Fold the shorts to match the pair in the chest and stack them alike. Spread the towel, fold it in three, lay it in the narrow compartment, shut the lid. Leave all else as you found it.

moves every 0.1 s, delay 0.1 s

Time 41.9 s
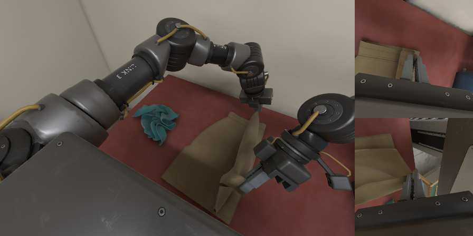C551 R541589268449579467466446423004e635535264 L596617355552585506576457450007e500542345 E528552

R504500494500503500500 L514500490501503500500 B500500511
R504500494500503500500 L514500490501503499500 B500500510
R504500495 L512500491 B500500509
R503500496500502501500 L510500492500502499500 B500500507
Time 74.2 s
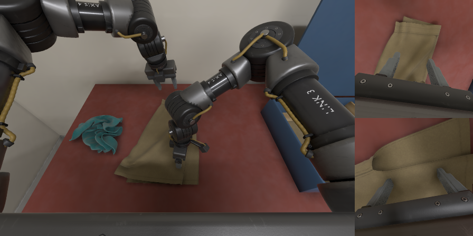C551 R506642312500600500480500402099e552539331 L491599373519596519598482490061e427518327 E500552

R506501499
R508500499
R508500500
R509500500
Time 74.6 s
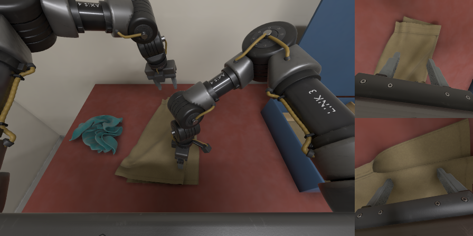C551 R508643312500600500480500402099e555539331 L491599373519596519598482490061e428518327 E500552

R509500499
R509500499
R507500500
R505500500
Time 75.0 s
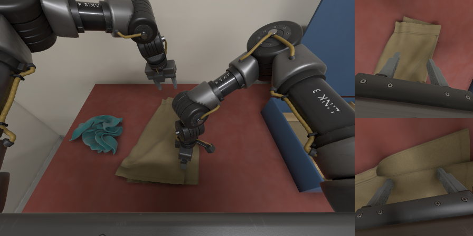C551 R511643312500600500480500402099e557539332 L491599373519596519598482490061e427518327 E500552

hold
hold
hold
R498494500501501500500
R496489500
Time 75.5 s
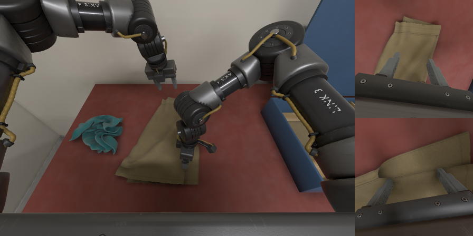C551 R512643312500600500480500402099e558538332 L491599373519596519598482490061e427518327 E500552

R491489501
R486494501
R483498501
R484501501
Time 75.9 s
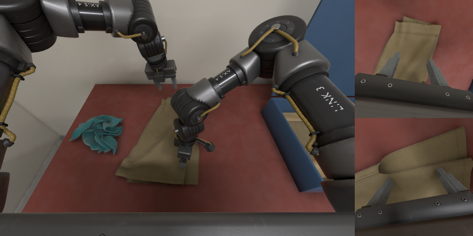C551 R508639312500600501479501402099e554536331 L491599373519596519598482490061e427518327 E500552

R488507501
R492512500
R496511500
hold
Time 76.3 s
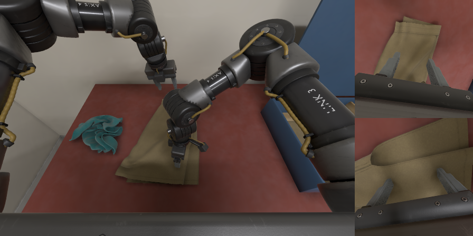C551 R504642312500600501479501402099e551539331 L491599373519596519598482490061e428518327 E500552

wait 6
R500501499
hold
hold
R500501500
hold
hold
hold
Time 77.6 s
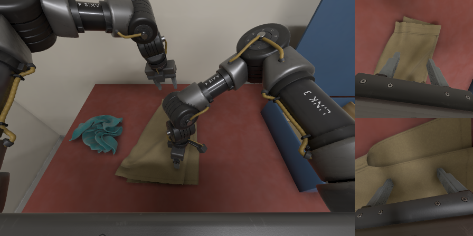C551 R504643312500600501479501402099e551540331 L491599373519596519598482490061e427518327 E500552

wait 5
R502501500
R505501500
R507501500
R509500500
R509501500
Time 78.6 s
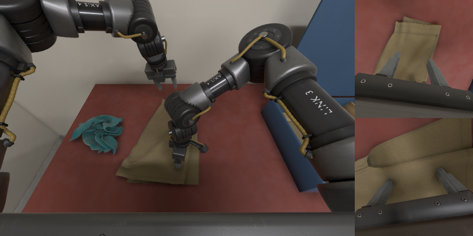C551 R506643312500600501479500402099e553540331 L491599373519596519598482490061e428518327 E500552

R510501499500499499500
R509501499
R509501500
R507501500
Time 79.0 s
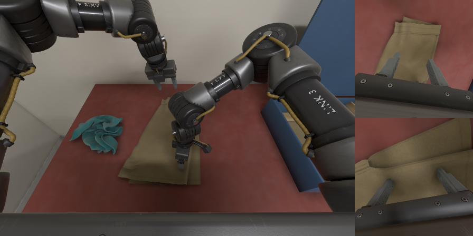C551 R509643312500600500480500402099e555540331 L491599373519596519598482490061e428518327 E500552

R505501500
hold
R502500500
hold
R501501500500500500500
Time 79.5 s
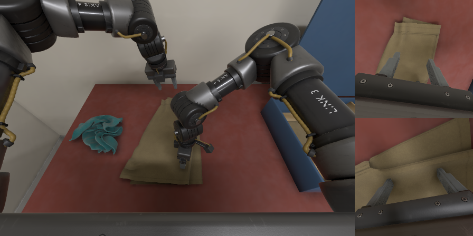C551 R510643312500600500480500402099e556539332 L491599373519596519598482490061e428518327 E500552

R501501500
R501499500500501500496
R501492500500503500500
R501485500500507500490
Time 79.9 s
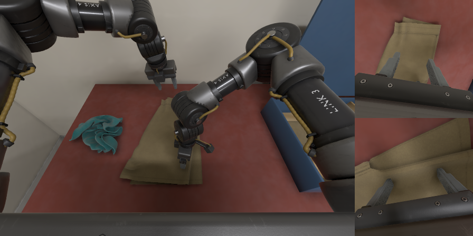C551 R510642312500600500478500402095e557539331 L491599373519596519598482490061e428518327 E500552

R501480501500512500500
R502482501500516500495
R502487501500518500500
R502493501500519500496
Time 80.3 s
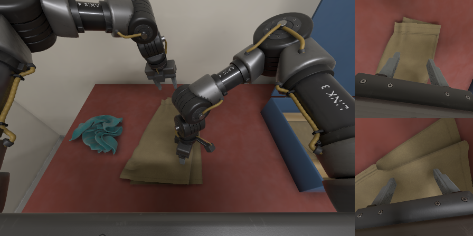C551 R511636313500600500461500408084e559534331 L491599373519596519598482490061e427518327 E500552

R502497501499520500500
R502498502500520500495
R502498502500520500500
R502498502500520500496
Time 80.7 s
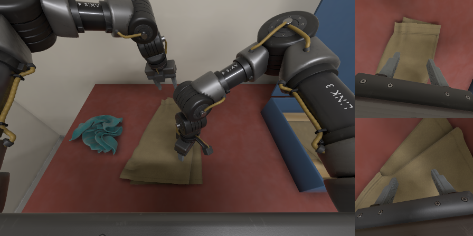C551 R511635313500600500439500421075e560534331 L491599373519596519598482490061e427518327 E500552

R503498502500520500500
R503498502500520500495
R503498502500519500500e504497500
R503499502500519500496
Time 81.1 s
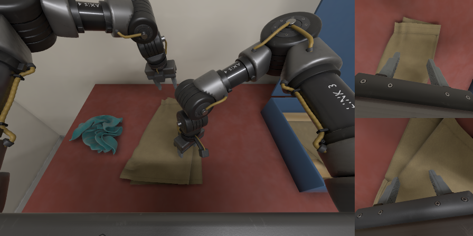C551 R512634314500600500421500439066e562534331 L491599373519596519598482490061e427518327 E500552

R503499502500519500500
R503499502500520500495
R503499503500520500500
R504499503500520500496
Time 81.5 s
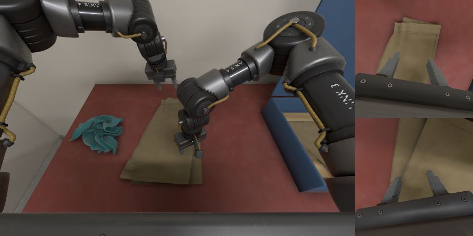C551 R513634315500600500408500461057e564534331 L491599373519596519598482490061e427518327 E500552

R504499503500520500500
R504499503500520500495
R504499504500520500500
R504500504500519500496
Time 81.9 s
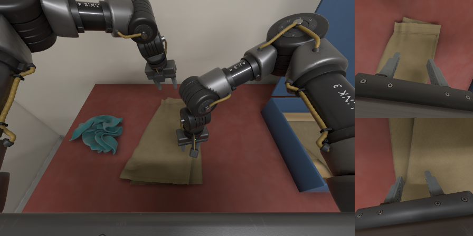C551 R515633316500600500401500486048e566535332 L491599373519596519598482490061e427518327 E500552

R504500504500520500500
R504500504500519500500e505499500
R503500503500516500500e504498500
R503500502500512500500
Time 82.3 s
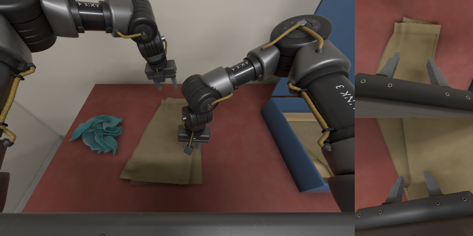C551 R516633318500600500401500510044e568535331 L491599373519596519598482490061e427518327 E500552

R501500501500507500500
R501499501500503500497
hold
hold
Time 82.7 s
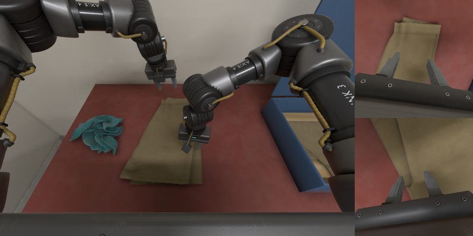C551 R517633318500600499401500517041e569535331 L491599373519596519598482490061e427518327 E500552

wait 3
R498503498
R497505496
R496509493
R495510493501500500500
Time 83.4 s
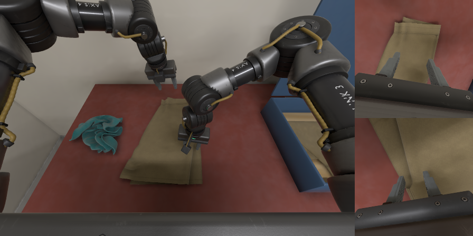C551 R516635317500600500401500517041e567537332 L491599373519596519598482490061e427518327 E500552

R496512493
R497512495
R499513497
R499513498
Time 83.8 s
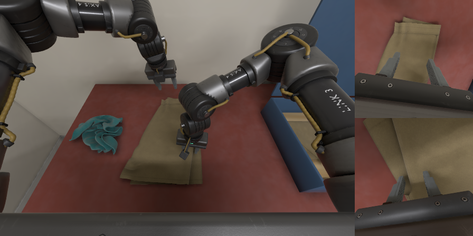C551 R515639315500600500401500517041e565541332 L491599373519596519598482490061e428518327 E500552

R500511499
R500509499
hold
hold
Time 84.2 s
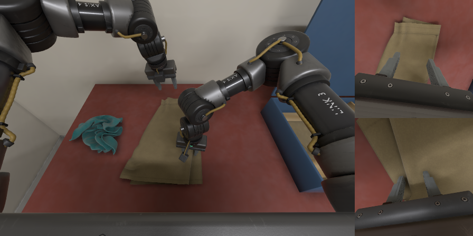C551 R515643314500600500401500517041e564544332 L491599373519596519598482490061e427518327 E500552

hold
R500500500500500500490
R500500500500500500490
R500500500500500500490
hold
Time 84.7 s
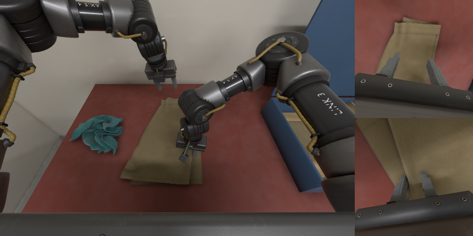C551 R515643315500600500401500517031e564544332 L491599373519596519598482490061e428518327 E500552

R501500500500500500493
hold
hold
hold
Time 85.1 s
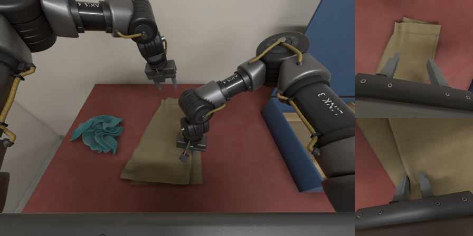C551 R515643315500600500401500517024e565544332 L491599373519596519598482490061e427518327 E500552

R500500500500500500492
hold
hold
hold
R500501500500500500493
